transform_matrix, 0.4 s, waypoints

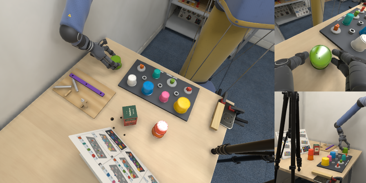R 192 -793 53, -21 64 -74, 95 32 0, 71, tips 0 -48 177, 15 46 178, -15 46 178. Base. Camera 831 -668 783, -49 4 -87, -4 100 7
matrix: -0.234 0.949 -0.214 0.192 0.697 0.317 0.643 -0.793 0.678 0.001 -0.735 0.053; gripper: 0.071; thumb: 0.000 -0.048 0.177; index: 0.015 0.046 0.178; middle: -0.015 0.046 0.178
base: 0.000 0.000 0.000

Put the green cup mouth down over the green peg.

matrix: -0.234 0.949 -0.212 0.191 0.701 0.316 0.640 -0.793 0.674 0.002 -0.739 0.050; gripper: 0.049; thumb: 0.000 -0.040 0.176; index: 0.015 0.040 0.178; middle: -0.015 0.041 0.178
